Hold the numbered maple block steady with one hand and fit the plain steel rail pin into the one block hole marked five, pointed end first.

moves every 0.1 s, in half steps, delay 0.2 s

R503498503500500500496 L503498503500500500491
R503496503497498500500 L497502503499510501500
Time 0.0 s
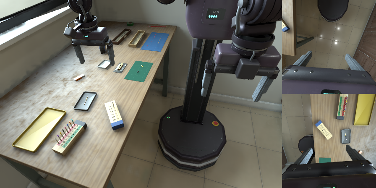C543 R455586387500600500403500523110e468494459 L551578327500600500597500477110e618499359

R503494503494496500491 L487506504498524504483e490492509
R501490507489492500500 L470514509495550507500e485488514
R501484510482486501495 L448520515491580511489e481496509
R501482510477484499500 L434522520488598514500e479502506
R501480510477484499495 L431522523487602515492e479504506
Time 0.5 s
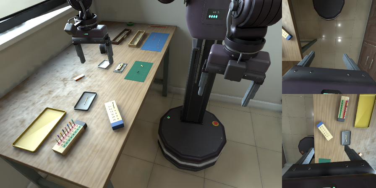C543 R455584387501600494402502518097e468495463 L545580327496600498587503450087e617497361

R502480509477482499500 L430520524484600518500e479502506
R504480507477482499496 L427518527481598518491e479502506
R504480507477484499500 L428514531478596518500e477502508
R502480509477484499495 L426510535477594519492e478502509
R502478509477482499500 L428504540472592520500e477502510
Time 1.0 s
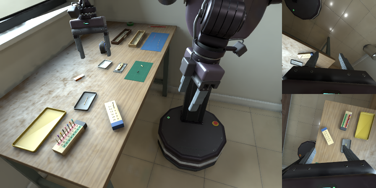C543 R455579389505596472400505500088e473500480 L525586334478597496507497400067e612497363

R504476507477482499497 L429502541471590521491e477502510
R505476506476484498500 L429498544467588523500e475500512
R505478506476484498500 L430494545465584524492e477506508
R504476507477482499500 L432488547462582524500e482514501
R505476506477482499500 L433484548459580527491e485520495
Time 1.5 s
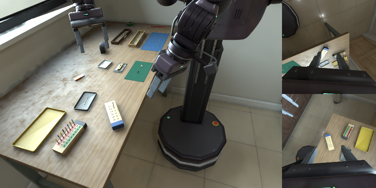C543 R455574391512587453402505483080e480504493 L504587345457590498432466435043e606497366

R505476506479484498500e506530524 L434480547455576528500e488522492
R507478505482486498500 L437476550454572529492e485518495
R506484503486490499500 L438472551452568531500e483514499
R504490504490494501500 L443468553449566531500e484514501
R504492502494496500500 L448464550448560532500e486516499
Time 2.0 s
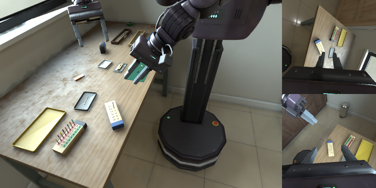C543 R456568392522576439405501468080e484511501 L485583358435576503425436514025e602501366

L450458549446556533500e486512502
L453454549443552533500e484514501
L454452548441548536500e487516498
L458450546441544536500e487520495
L464446544441538536500e489518497
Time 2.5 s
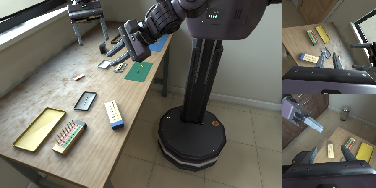C543 R456567392523574437406500465080e485512502 L470572372418557509470445578025e598503366

L470446538442530534500e489512502
L476450533449524531500e489510502
R503498503 L483460523461518522500e490510501
L491474514474510516500e493510498
L497486508487504509500e494510497
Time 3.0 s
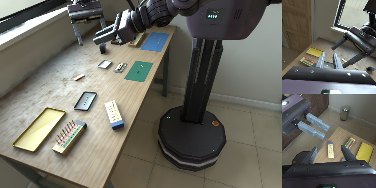C543 R456567392523574437406500465080e485512502 L460558382407535512509490599025e596506366

Le496508498
hold
hold
hold
hold
L504498502
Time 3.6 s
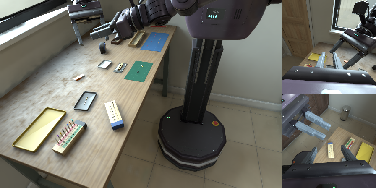C543 R456567392523574437406500465080e485512502 L459556384406531512512500599025e596508365

R506496503 L506496503
L506496503
hold
L504498502
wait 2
R504504502 L504504502
R504512502e497512497 L504512502e496516501
R503520503e497524497 L503520503e496528501
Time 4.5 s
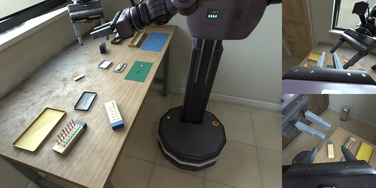C543 R456567392523574437406500465080e485512502 L459556384406531512512500599025e596507365

R503526503e497532497 L503526503e496534501
R501534501e494536497 L501534501e496538501
R503542500e494538497 L503544500e494544500
R503546500e494538497 L504546502e494546500
R504542502e497538497 L503540503e496544501
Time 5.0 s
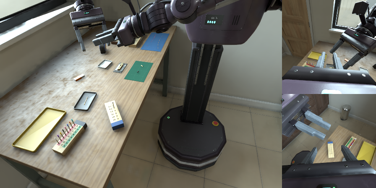C543 R456574392523574437406500465080e485519502 L459563384406531512512500599025e596514365

R503538503e497540497 L503538503e496544501
R503536503e496542498 L503538503e496542501
R503534503e494538497 L504534502e496540501
R503534500e497534497 L504532502e497538503
R503540500e496538496 L504538502e496544501
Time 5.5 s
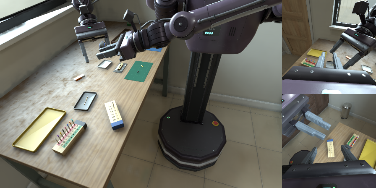C543 R456586392523574437406500465080e485530502 L459575384406531512512500599025e595526365

R503538503e496542498 L501540501e496544501
R503536503e496540498 L501536501e496542501
R501534501e497536497 L503534503e496540501
R503534500e497536497 L504534502e497540503
R504538502e497540497 L503538500e496542501
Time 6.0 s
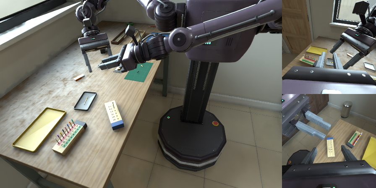C543 R456597392523574437406500465080e485541502 L459586384406531512512500599025e595537365

R503538503e496540498 L503538500e496542501
R501536501e494538497 L503536503e496540501
R501534501e496536496 L503534503e496540501
R504538502e497538497 L503536503e496542501
R504536502e497540497 L503536500e496542501
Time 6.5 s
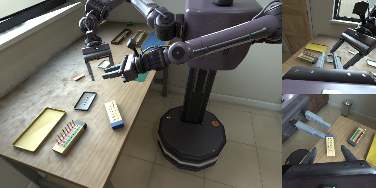C543 R456608392523574437406500465080e485552502 L459597384406531512512500599025e595547365

R501536501e497540497 L503536500e496542501
R501540501e496540496 L501540501e496544501
R501540501e497540497 L503540503e496544501
R503538500e497542497 L503538503e497544500
R504540502e496542498 L504540502e497544500
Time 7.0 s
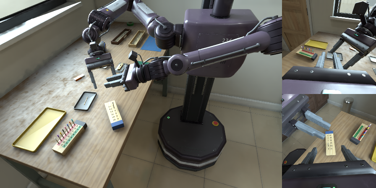C543 R456619392523574437406500465080e485563502 L459608384406531512512500599025e595559365

R504536502e497538497 L503536500e496540501
R501534501e497538497 L503534500e497540503
R501536501e497540497 L503536503e497542503
R501534501e497540497 L503534503e497542503
R501526501e497536497 L501526501e499536501
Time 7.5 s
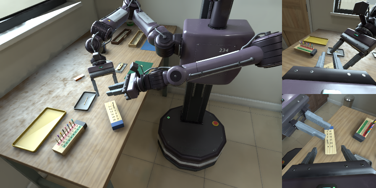C543 R456630392523574437406500465080e485574502 L459619384406531512512500599025e596570365

R503516503e497526497 L503516500e499526501
R504508502e497512497 L503508500
hold
hold
R502506496500500500493 L500510500
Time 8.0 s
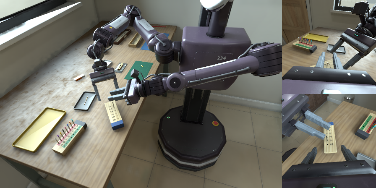C543 R456636392523574437406500465080e485582502 L459625384406531512512500599025e596577365

R500512492500500500487 L499518499
R499522490 L499526499
R500530492501500501482 L500534500e492530491
R502530496 L501534501e492540486
R503526500 L503528500499500501500e496540484
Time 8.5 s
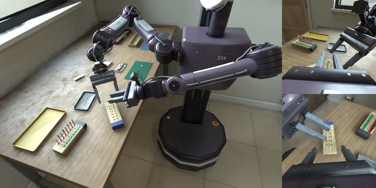C543 R456640391523574437406500465080e483583501 L459629383406531512512500599025e595580365

R503518503 L504520502e496528490
R501510501 L503512503e496514498
L503504503e496506501
Le497504500
hold
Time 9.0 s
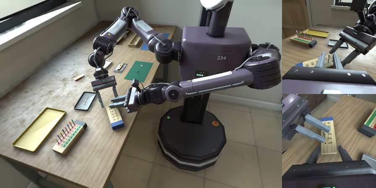C543 R456646390523575438406500465062e482583500 L459636383405531512512500599025e594587362

R504500502500500500460
R504500502500500500460
R501498501500500500460
hold
hold
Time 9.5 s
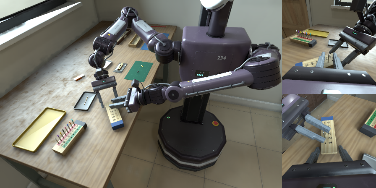C543 R456646390523575438406500465062e482583500 L459637383406531512512500599025e594587362

R503498500499500501460
R503500500500500500490
R501504501503500500490
R501510501506500503490
hold
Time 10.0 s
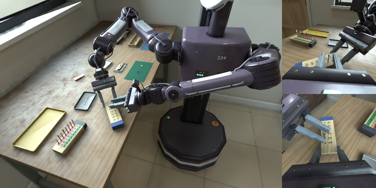C543 R456646390523575438406500465050e482583500 L459637383406531512512500599025e594587362

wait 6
L500498500
hold
hold
hold
L500498500500500500490
L500498500500500500476
L500500500
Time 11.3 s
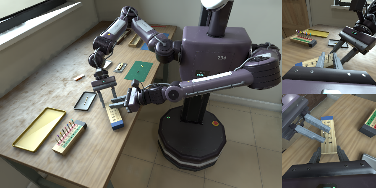C543 R456646390523576439406500465050e481583499 L459637383405531512512500599025e594587362

hold
hold
hold
L503496500
L503492500
L501488501
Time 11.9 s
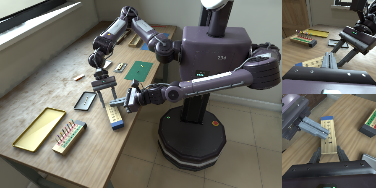C543 R456646390523576439406500465050e481582499 L458637383406531512512500599003e594588362

L501484501
L501482501
L501486501
L501492501
hold
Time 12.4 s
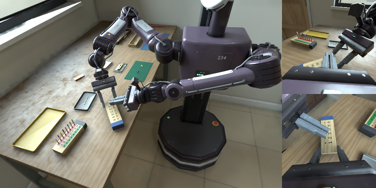C543 R456646390523576439406500465050e481582499 L459634383406531512512500599003e594586362

hold
L501494501
L500490500
L500486500
L503482497
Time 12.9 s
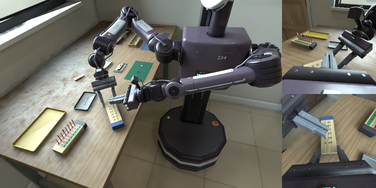C543 R456646390523576439406500465050e481582499 L458632383406531512512500599003e595585362

L508482485
L512484472
L516492464
L516498461
L514506465
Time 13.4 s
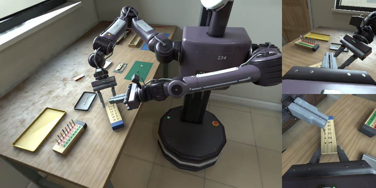C543 R456646390523576439406500465050e481582499 L460628379405531512512500599003e597584361

L511510474
L508510485
L503508494
L501504499
hold
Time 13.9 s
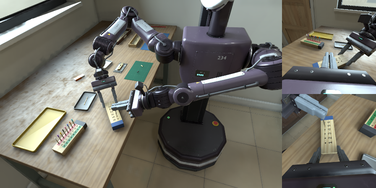C543 R456646390523576439406500465050e481582499 L463630371406531512512500599003e601585358

L501500501
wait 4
L501500501
L503504500
L503506500
L501506501
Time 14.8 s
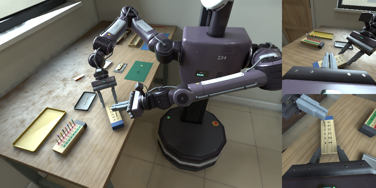C543 R456646390523576439406499465050e481582499 L463631371406531512512500599003e601586358

L501506501
hold
hold
hold
L501506501
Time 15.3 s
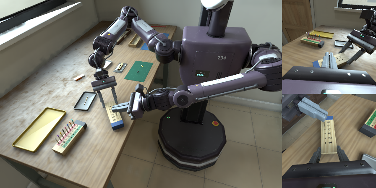C543 R456646390523576439406499465050e481582499 L463633371406531512512500599003e600587358

L501512501
L501514501
L501512501
L501510501
L501508501
L501506501
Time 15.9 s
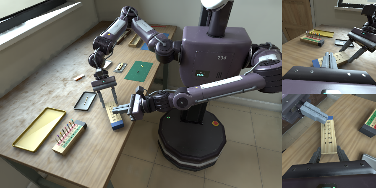C543 R456646390523576439406499465050e481582499 L463635371405530512512500599003e600588358

L501504501
L501502501
hold
hold
L501502501500500497524
hold
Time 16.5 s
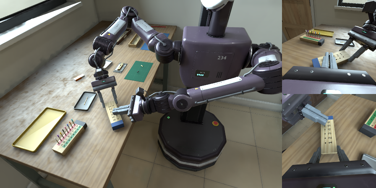C543 R456646390523576439406499465050e481582499 L463637371405530512512500599003e600589357

L501502501500500500500
hold
hold
hold
R503506503500500500500 L501492501
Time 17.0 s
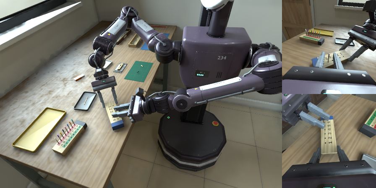C543 R456646390523576439406499465050e481582499 L463637371406531512512500599027e600589357

R504500502499500499500 L501482501
R504498502496500498531 L503462500
L504438499e507464510
L504422496
R501498501 L506418495
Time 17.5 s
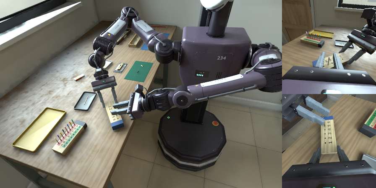C543 R456646390523575437406499465050e482583500 L463631371406531512512500599027e601587358

L506426492
L506440492
R500490506 L505458493
R498474515 L503472497
R493454525 L503484500
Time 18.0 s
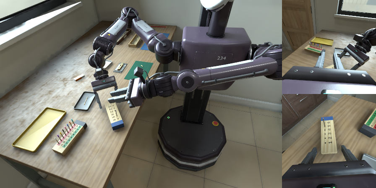C543 R456646390523574437406500465081e482583500 L464612369406531511512500599027e604577360

R490436534e514508512
R489430535e501526510
R490434531e493528507
R493448522e489520500
R499466514e490510495
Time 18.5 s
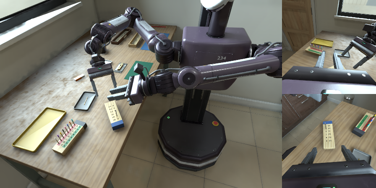C543 R453631398523574437406499465081e486585504 L464610369406531512512500599027e605576361

R501482507e493504495
R501492504e495500494
hold
hold
hold
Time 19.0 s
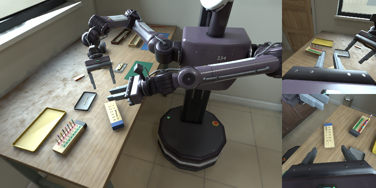C543 R452625401523574437406500465081e485588504 L464610368406531512512500599027e605576360

hold
hold
L504498502
hold
hold
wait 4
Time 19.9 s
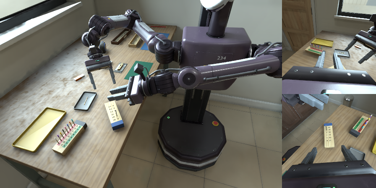C543 R452625401523574437406500465081e485588504 L464610368406531512512500599027e605576360

hold
hold
hold
hold
hold
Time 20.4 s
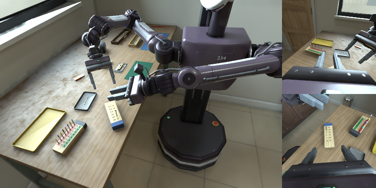C543 R452625401523574437406500465081e485588504 L464610368406531512512500599027e605576360

done
